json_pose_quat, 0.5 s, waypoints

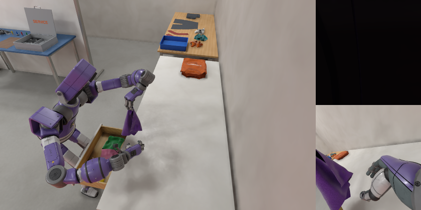R 546 -72 996, -40 75 -53, 88 47 0, 50, tips 15 14 124, 21 79 125, 4 80 125, -13 80 121. L 481 61 1180, -9 -15 -98, 53 83 -17, 0, tips 12 -43 125, 22 -49 125, 8 -55 128, -12 -47 122. Base. Camera 869 -733 1956, -19 73 -66, 96 27 2
{"right": {"position": [0.546, -0.072, 0.996], "rotation": [0.414, -0.448, -0.752, -0.250], "gripper": 0.050, "thumb": [0.015, 0.014, 0.124], "index": [0.021, 0.079, 0.125], "middle": [0.004, 0.080, 0.125], "ring": [-0.013, 0.080, 0.121]}, "left": {"position": [0.481, 0.061, 1.180], "rotation": [0.024, -0.280, -0.956, 0.083], "gripper": 0.000, "thumb": [0.012, -0.043, 0.125], "index": [0.022, -0.049, 0.125], "middle": [0.008, -0.055, 0.128], "ring": [-0.012, -0.047, 0.122]}, "base": [0.000, 0.000, 0.000]}

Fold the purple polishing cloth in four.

{"right": {"position": [0.549, -0.081, 0.994], "rotation": [0.415, -0.464, -0.738, -0.260], "thumb": [0.015, 0.015, 0.124], "ring": [-0.013, 0.079, 0.121]}, "left": {"position": [0.494, 0.070, 1.182], "rotation": [0.017, -0.194, -0.977, 0.085], "thumb": [0.020, -0.080, 0.104], "index": [0.018, -0.027, 0.114], "middle": [0.005, -0.039, 0.120]}}
